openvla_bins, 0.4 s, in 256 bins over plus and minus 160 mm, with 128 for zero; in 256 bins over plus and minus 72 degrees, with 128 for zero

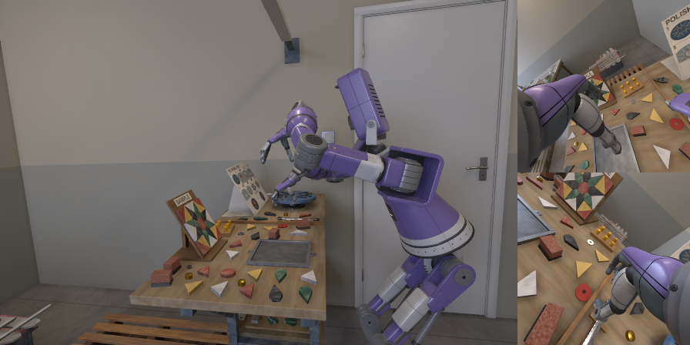R 122 160 1472, 5 99 15, -100 6 -5, 37, tips 16 11 115, 15 83 115, 6 44 74, -10 40 66. L 80 -53 1273, 5 99 15, 100 -4 -6, 96, tips 15 12 123, 21 -106 124, 4 -106 125, -13 -107 122. Base. Camera 480, -5 -99 -15

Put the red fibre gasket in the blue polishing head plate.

121 167 126 128 127 128 99 128 128 128 128 128 128 128 128 128 128 128 128 128 128 128 128 128 128 255 128 128 128 128 128 128 128 128 128 128 128 128 128 128 128
